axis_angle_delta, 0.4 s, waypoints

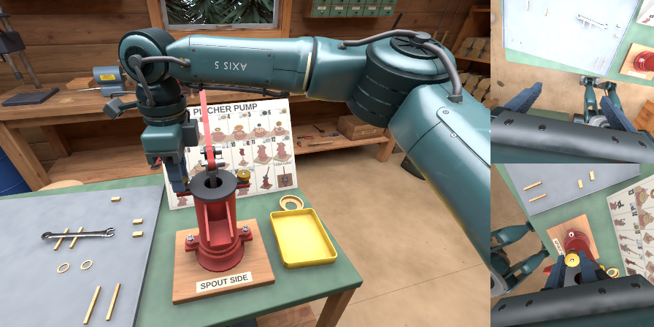R 457 36 248, 0 -1 -100, 99 -14 1, 25. L 346 388 397, 0 0 -100, 0 -100 0, 110. Base. Head -11 34. Camera 116 -18 507, 81 -16 -57, -20 -98 0

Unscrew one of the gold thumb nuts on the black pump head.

right position: 0.1 0.2 0.1; rotation: 0.00 0.02 1.00 52.3; gripper: 2.1
left position: 0.0 0.0 -0.1
base: 0.0 0.0 0.0
head: 0.1 -0.1
